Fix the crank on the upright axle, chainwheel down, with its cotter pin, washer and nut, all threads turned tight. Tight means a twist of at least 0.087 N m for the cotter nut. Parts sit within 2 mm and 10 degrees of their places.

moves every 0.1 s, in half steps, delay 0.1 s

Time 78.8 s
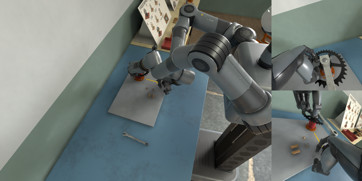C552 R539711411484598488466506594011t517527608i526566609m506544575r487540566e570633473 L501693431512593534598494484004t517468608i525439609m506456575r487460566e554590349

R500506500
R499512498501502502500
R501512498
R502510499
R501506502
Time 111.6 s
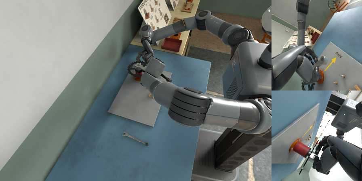C552 R507688445435525428576507435000t518534608i525554609m506545564r486542557e603655496 L523691424472594521459508409004t517469607i525441609m506455563r487458557e537608316

hold
hold
hold
R497500497499502498500
R497500497501502498500
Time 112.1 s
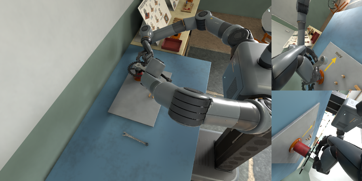C552 R507688444435526428575507435000t518534608i525554609m506545564r486542557e603655496 L523691424472594521459508409004t517469607i525441609m506455563r487458557e537608316

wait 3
Rt501505498i500497498
Rt500502499i500499499
Rt500499500i500501500
R499500498t500498500i500501500
Rt500497500i500502500
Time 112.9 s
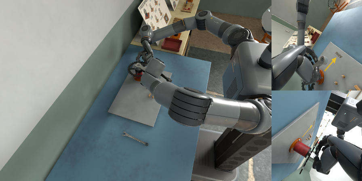C552 R507688444435527429575507434000t518534608i525555608m506545564r486542557e603655496 L523691424472594521459508409004t517469607i525441609m506455563r487458557e537608316

Rt500497500i500503500
Rt500497500i501506500m500499504r500499504
Rt500499500m500498507r500498506
Rm500498507r500498507
Rt500501500m500500506r500499505
